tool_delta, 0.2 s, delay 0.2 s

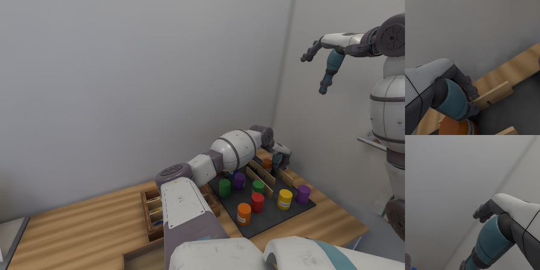R 370 124 644, -7 82 57, -11 -57 81, 119, tips 21 -14 152, 30 130 154, 6 130 155. L 367 611 752, 5 100 3, -91 5 -40, 1, tips 21 -48 154, 34 -69 155, 9 -69 154. Base. Camera 663, -1 48 88, 100 3 0

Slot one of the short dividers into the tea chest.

R500500500t500500500i500500500m500500500 L500499484500500500499t502478491i498511496m499509495 B500500500
